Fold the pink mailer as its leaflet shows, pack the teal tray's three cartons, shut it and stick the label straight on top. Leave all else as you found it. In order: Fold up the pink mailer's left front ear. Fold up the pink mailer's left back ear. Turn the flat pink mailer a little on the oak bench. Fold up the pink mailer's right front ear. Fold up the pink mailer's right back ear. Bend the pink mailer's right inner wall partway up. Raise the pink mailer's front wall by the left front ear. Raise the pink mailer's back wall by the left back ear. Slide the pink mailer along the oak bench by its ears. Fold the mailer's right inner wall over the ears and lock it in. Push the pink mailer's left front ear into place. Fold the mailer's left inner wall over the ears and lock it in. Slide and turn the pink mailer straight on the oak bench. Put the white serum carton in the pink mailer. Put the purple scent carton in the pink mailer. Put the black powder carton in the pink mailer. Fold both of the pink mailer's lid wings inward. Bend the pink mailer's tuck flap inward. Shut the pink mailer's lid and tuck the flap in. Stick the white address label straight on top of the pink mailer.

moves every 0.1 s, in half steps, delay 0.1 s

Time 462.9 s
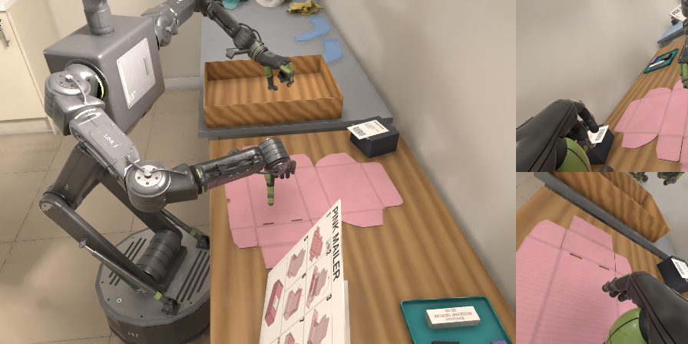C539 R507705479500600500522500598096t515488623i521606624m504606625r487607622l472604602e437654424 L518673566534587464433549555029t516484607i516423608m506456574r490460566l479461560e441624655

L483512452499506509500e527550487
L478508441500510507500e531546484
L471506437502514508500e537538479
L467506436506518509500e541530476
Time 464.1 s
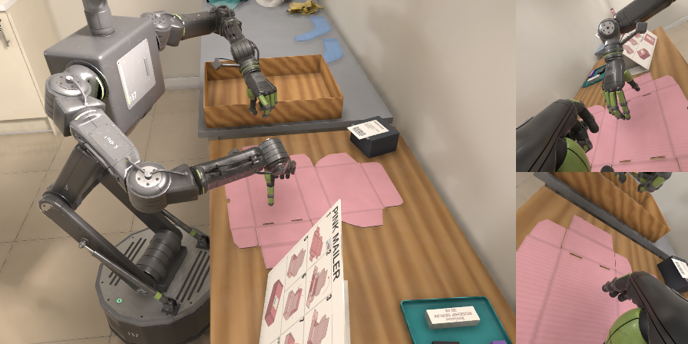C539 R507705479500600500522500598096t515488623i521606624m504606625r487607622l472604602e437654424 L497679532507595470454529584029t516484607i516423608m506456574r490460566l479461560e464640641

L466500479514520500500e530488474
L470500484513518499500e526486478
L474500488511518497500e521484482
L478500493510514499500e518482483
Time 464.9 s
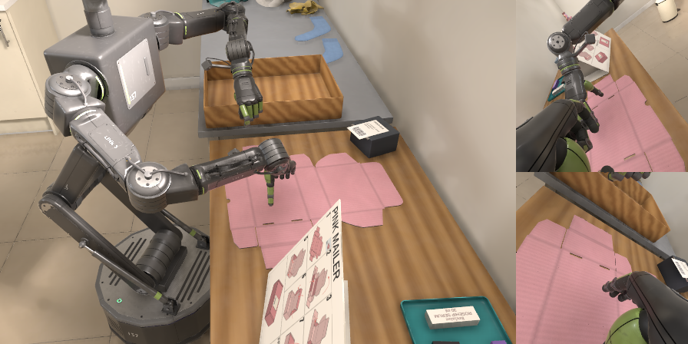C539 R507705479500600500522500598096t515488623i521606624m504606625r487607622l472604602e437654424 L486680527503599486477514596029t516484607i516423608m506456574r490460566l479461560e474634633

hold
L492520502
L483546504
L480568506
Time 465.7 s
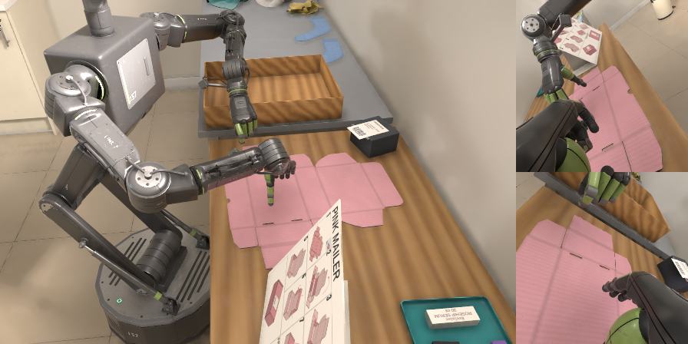C539 R507705479500600500522500598096t515488623i521606624m504606625r487607622l472604602e437654424 L481699528503599486478514596029t516484607i516423608m506456574r490460566l479461560e471643633

L483550504
L491526504
hold
hold
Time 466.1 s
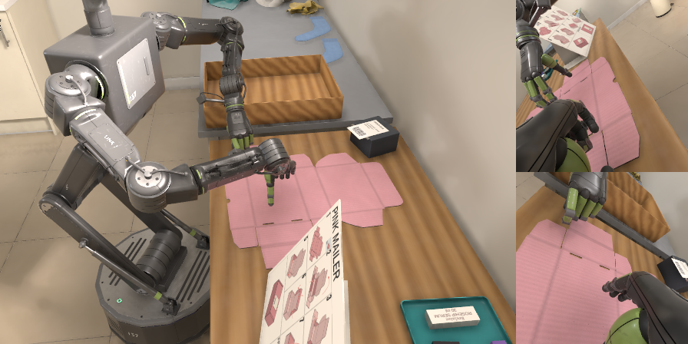C539 R507705479500600500522500598096t515488623i521606624m504606625r487607622l472604602e437654424 L478711529503599486478514597029t516484607i516423608m506456574r490460566l479461560e469648633

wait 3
L499496497
hold
L498498499
hold
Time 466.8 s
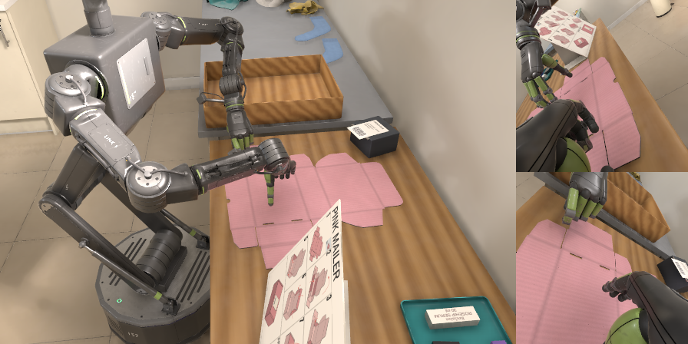C539 R507705479500600500522500598096t515488623i521606624m504606625r487607622l472604602e437654424 L479710529503599486478514596029t516484607i516423608m506456574r490460566l479461560e470648633

hold
R498522499 L498514499
R498544499500498500500 L499530497
R498550499 L500536496
R498546499 L500534496500498500500
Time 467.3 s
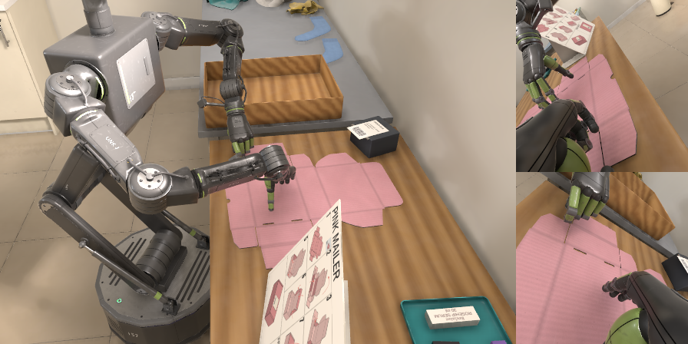C539 R507712479500600500521500598096t515488623i521606624m504606625r487607622l472604602e437656425 L479715529503599486478514597029t516484607i516423608m506456574r490460566l479461560e469650632

R498538499 L499528497
R498528499 L497520498
R497520498 L498510499
hold
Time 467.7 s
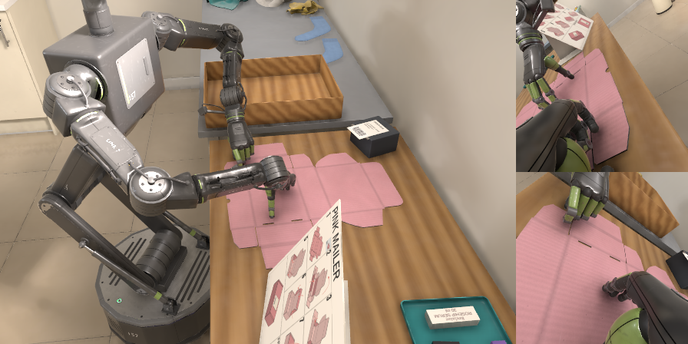C539 R507717479501600502521498598096t515488623i521606624m505606624r487607622l472604602e437660427 L479720528503599486477514596029t516483607i516423608m506456574r490460566l479461560e469654631

R497518498
Rm498501501
R497520498m498502502
R497524498 L502502497500494500500
R497530498 L504502493500490500500
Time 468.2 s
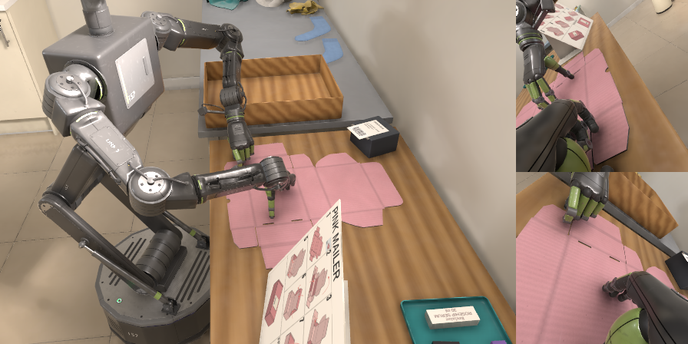C539 R507717479502600503521497598096t515487623i521606624m505605625r487607622l472604602e437660427 L479720528503599487476513596029t516483607i516423608m506456574r490460566l479461560e469654631

Rm497503502 L505502484
R495530497t500502501 L505500477496498500500t501501500
L505492484484498495500
Rm496504501 L503484495470498491500
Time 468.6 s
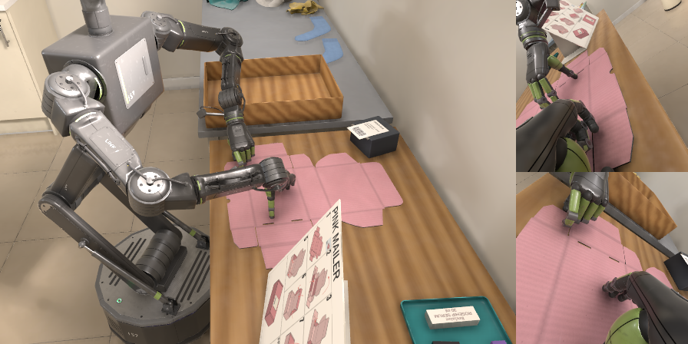C539 R507717479502600503521496598096t515487623i521606624m505605625r487607622l472604602e436660427 L479720525505599485473516595031t516485607i516423608m506456574r490460566l479461560e470657629

Rt500503501 L502476497463500491500t501498500
Rm496505501 L502466494463500491500t500497499
L502454485466500490500
L504446474470500491500t500496498
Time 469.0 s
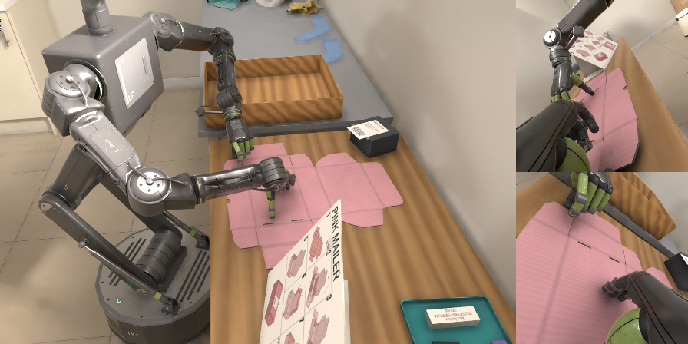C539 R507717479502600503521496598096t514486622i521606624m504606625r487607622l472604602e436661427 L479714525511591461474540588032t516486608i516423608m506456574r490460566l479461560e461659636

Rm498503501 L509444459480500494500
Rt505504502 L513446442t499496499
Rt506504502 L516464422506500502500
Rt507505502m500502501 L518486415518500505500
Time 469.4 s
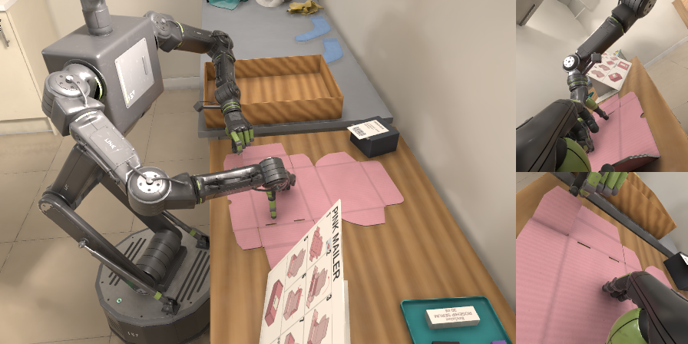C539 R507717479503600503521496598096t511487622i521606624m502607625r487607622l472604602e436661427 L481702515514586451476551583027t517481606i516423608m506456574r490460566l479461560e460662635

Rt508505502 L517510416526500507500t499501500e579506401
Rt508504502 L514528421530500509500t499504501
Rt508505502 L511542434531500510500t499503501
Rt508505502m499500501 L508552446532500509500t499503501
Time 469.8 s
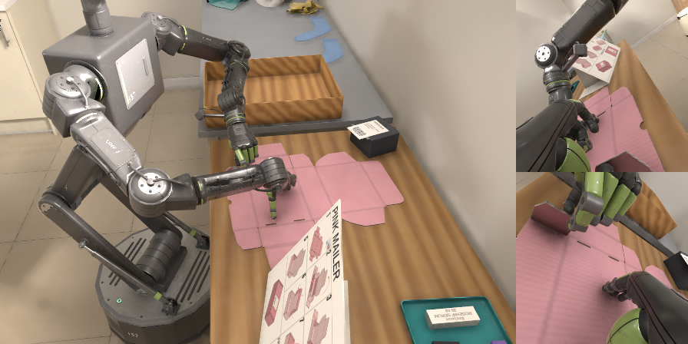C539 R508717479503600503521497598096t513487623i521606624m504608625r487607622l472604602e437660427 L483705498509595470473532591028t516482606i516423608m506456574r490460566l479461560e476663614

Rt508505502 L506556464525500506500
Rt509505502m499499501 L503546481516502505500
L502504489508506503500
Rt509505502 L505454496503508499500t501500500
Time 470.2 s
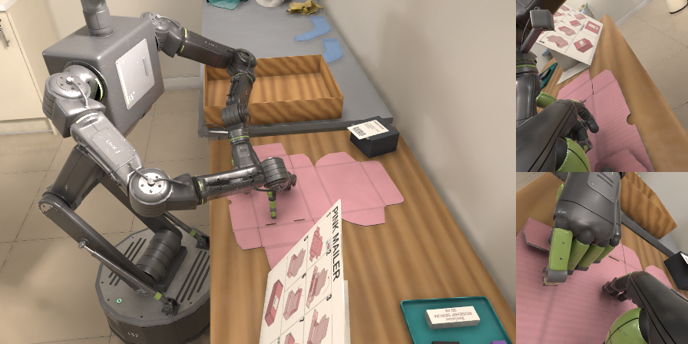C539 R508717479503600503520497598096t514487623i521606624m504608625r487607622l472604602e437660427 L484716492503599486473514595030t515484607i516423608m506456574r490460566l479461560e482664598

R490530501m499498502 L516422508500506500500e525442509
Rt509505502 L530416524500504500500
L544434547
L553460569
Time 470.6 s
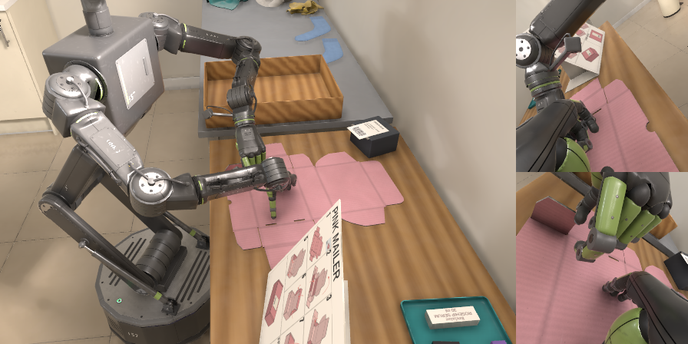C539 R508717479503600503520497598096t514487623i521606624m504608625r487607622l472604602e437660427 L489700495504599487477514596030t516484607i516423608m506456574r490460566l479461560e487654600

Rt509506502m498497502 L559482582
L559496587
Rt509506502m498497502 L559502587
L560506585
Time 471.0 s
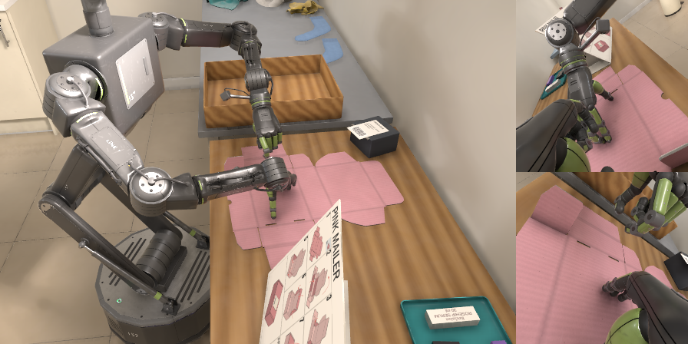C539 R508717479503600503520497598096t515487623i521606624m504608625r487607622l472604602e437660427 L502697513504599487477514596030t516484607i516423608m506456574r490460566l479461560e483646615

Rm498496502 L561514579
Rt510507502 L564524575501500498500
L565540562502500494500e486504519
L562552548501500491500e492514505
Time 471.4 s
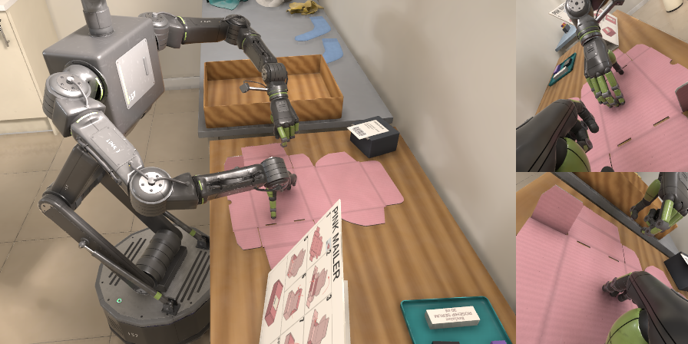C539 R508717479503600503520497598096t515486623i521606624m504607625r487607622l472604602e437660427 L516701530505599487477514596030t516484607i516423608m506456574r490460566l479461560e477644625

Rt509508503m498496503 L551550532503500492500e498518496
L538540522502498494500e500516493
L520522510
L507506504501500498500
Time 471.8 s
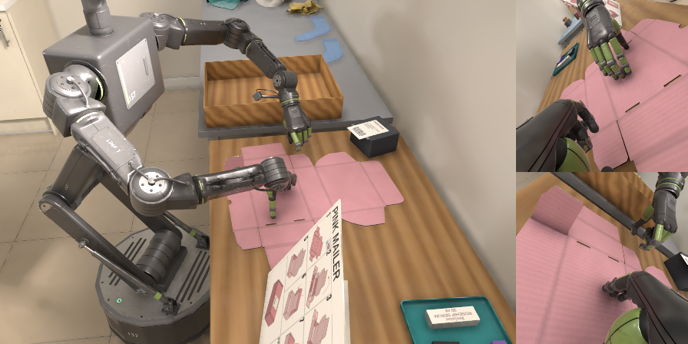C539 R508717479503600503520496598096t516487623i521606624m504607625r487607622l472604602e437660427 L526711537509599488477514596030t516484607i516423608m506456574r490460566l479461560e477647625

Rt508508502
Rm498495502
L498502499
L503518495500498500500
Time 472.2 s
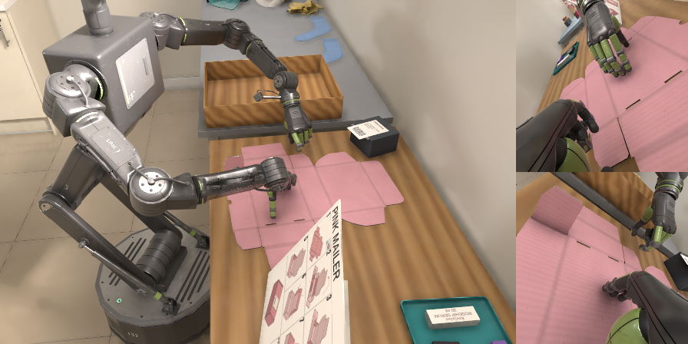C539 R508717479503600503520496598096t516487623i521606624m504607625r487607622l472604602e437660427 L526712537510599488477514596030t516484607i516423608m506456574r490460566l479461560e477647625

Rt507509503 L506534490500494500500
L506540490500490500500
L505536489500488500500
L505522484501492498500
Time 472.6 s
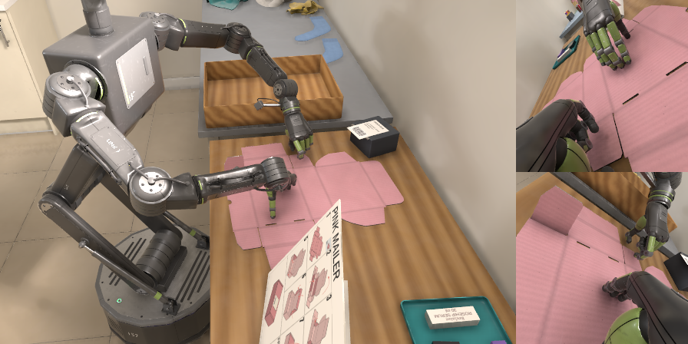C539 R508717479503600503520496598096t516487623i521606624m504607625r487607622l472604602e437660427 L528719535510599488472514595030t516484607i516423608m506456574r490460566l479461560e477650623

L505504477498496499500
Rt506509503 L501494484486500496500
L498484492470500491500t501499500
Rm499495502 L500472493464500489500
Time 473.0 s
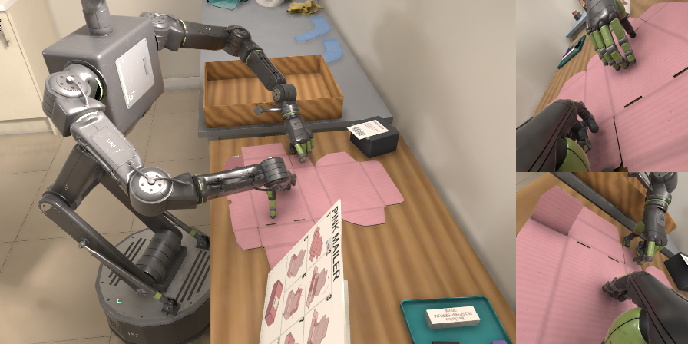C539 R508717479503600503520497598096t516488623i521606624m504607625r487607622l472604602e437660428 L528719532513598482470521593031t515486608i516423608m506456574r490460566l479461560e477652621

L501460491464500487500t501497499
Rt505509503 L502448482464500487500t501496498
L504444472467500489500t501495498
L507444452480500494500t502495498
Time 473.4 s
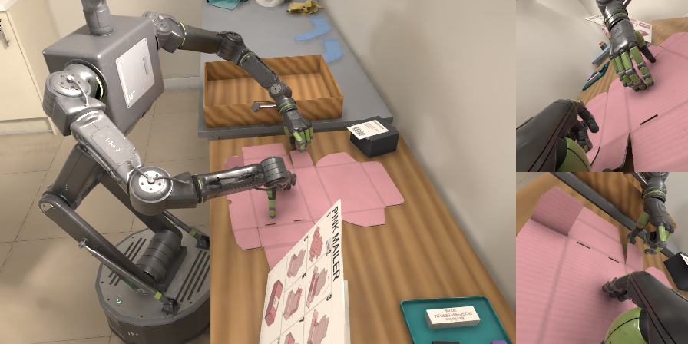C539 R508717480503600503520497598096t517488623i521606624m503605625r487607622l472604602e437660427 L529710531521588458473546584031t515486607i516423608m506456574r490460566l479461560e470659627

Rm500497502 L509452433494500498500e540470473
Rt503509503 L511470415507500504500t501498499e569438451
L512492413519500507500e577426430
L513512419527500510500t501503501e572432413
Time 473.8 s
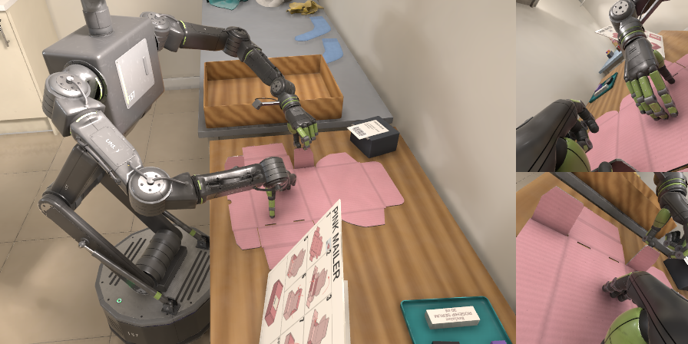C539 R508717479503600503521497598096t517489623i521606624m503606625r487607622l472604602e437661427 L531701517521588457473547584025t516479605i516423608m506456574r490460566l479461560e477653622

Rm500496502 L514528426530500509500e556454403
Rt502507502m500496502 L513544438532500509500t501505501
L511556453530500509500t501505501
Rt501507502m500496502 L509556468524500508500
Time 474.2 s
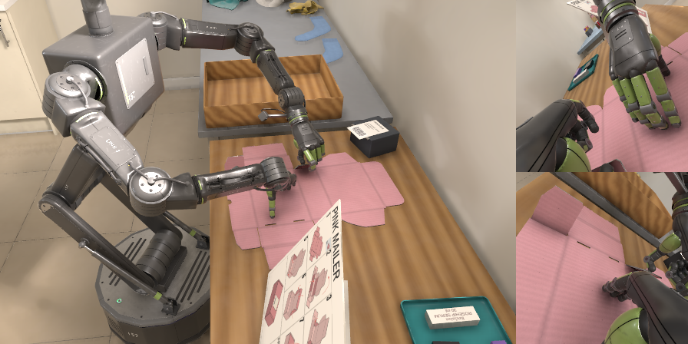C539 R508717479502600503521497598096t517489623i521606624m504607625r487607622l472604602e437660427 L533708502514597479470525592028t517482606i516423608m506456574r490460566l479461560e489643602

L505546482517500506500t500502500
Rt500507502 L501504487507504507500
L496458491499510509500
Rm500496502 L485426498497510508500e505464518
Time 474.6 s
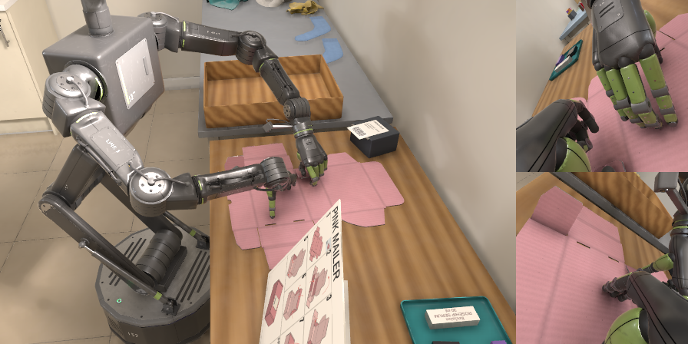C539 R508717479502600503521497598096t517488623i521606624m504607625r487607622l472604602e437660427 L534714498507599488471513595030t517484607i516423608m506456574r490460566l479461560e491646590

Rt500506502 L471418508497506505500t499500500
Rt499506502 L455430531
R491528499m501496502 L445452553
R492516497492498505500 L442476570t500499500
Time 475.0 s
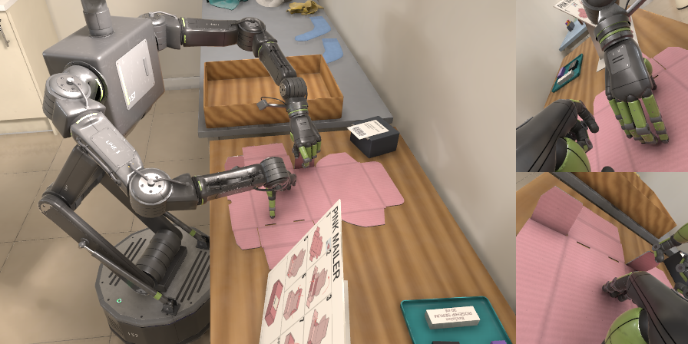C539 R508717479502600503521497598096t516488623i521606624m504606625r487607622l472604602e437661427 L526698502504599486475514596030t516484607i516423608m506456574r490460566l479461560e491637598

R495500497492496505500 L441494579501500503500
R499484497495496504500t499505501 L442498581e465484582
R501474498496496502500 L442498577
R499476497t499496499m500500499 L449498562
